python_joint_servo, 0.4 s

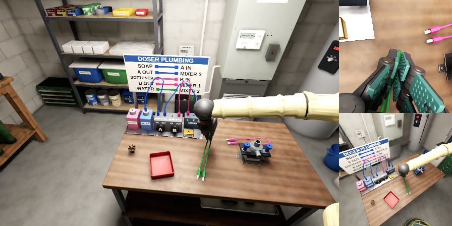R joints 99 56 67 119 68 87 103, 679 -323 107, 20 -33 -92, -63 -76 14, 5. Torso joints 732. Camera 135 -16 731, 76 -13 -63, -17 -98 0
arm.servo_j([1.722, 0.985, 1.176, 2.073, 1.179, 1.511, 1.803])
arm.gripper.move(0.005)
torso.move(0.732)

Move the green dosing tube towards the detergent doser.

arm.servo_j([1.662, 0.933, 1.144, 2.011, 1.148, 1.456, 1.828])
arm.gripper.move(0.000)
torso.move(0.730)
